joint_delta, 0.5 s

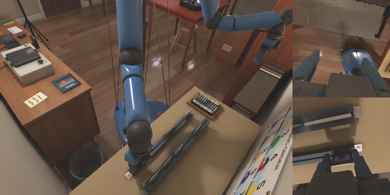R joints 38 16 71 0 -88 -38, 437 -495 56, 0 1 -100, 0 -100 -1, 49. L joints 19 21 91 0 -112 -19, 528 366 205, 0 0 -100, 0 -100 0, 94. Torso joints 803. Base. Camera 626 -699 739, -44 52 -73, 72 69 5

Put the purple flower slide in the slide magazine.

R499494542500464500496 B500500500
